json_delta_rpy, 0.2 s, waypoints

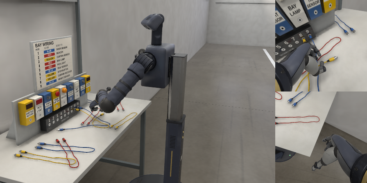R 314 -490 208, -50 21 -84, 84 -11 -53, 72, tips 15 -12 123, 15 106 124, 6 43 74, -10 40 67, -22 39 60. L 473 44 47, -7 -35 -93, -98 19 0, 10, tips 17 -29 107, 17 -65 108, 6 -43 75, -10 -40 66, -22 -39 60. Base. Camera -435 1806 803, 31 -91 -29, -95 -33 2

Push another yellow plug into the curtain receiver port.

{"right": {"position": {"x": 0.0, "y": 0.1, "z": 0.0}, "thumb": {"thumb_x": -0.2, "thumb_y": 0.4, "thumb_z": 0.1}, "index": {"index_x": 0.1, "index_y": 0.1, "index_z": 0.3}, "middle": {"middle_x": -0.1, "middle_y": -0.3, "middle_z": 0.5}, "ring": {"ring_x": 0.0, "ring_y": 0.0, "ring_z": -0.2}, "little": {"little_x": 0.2, "little_y": 0.0, "little_z": -0.1}}, "left": {"position": {"x": -0.2, "y": -0.4, "z": -7.9}, "rotation": {"roll": -0.1, "pitch": 0.1, "yaw": -0.4}, "thumb": {"thumb_x": -0.1, "thumb_y": -0.1, "thumb_z": 0.1}, "index": {"index_x": 0.0, "index_y": 0.3, "index_z": 0.0}, "middle": {"middle_x": -0.8, "middle_y": -0.1, "middle_z": -0.6}, "ring": {"ring_x": 0.0, "ring_y": 0.1, "ring_z": -0.7}, "little": {"little_x": 0.2, "little_y": 0.0, "little_z": 0.1}}}
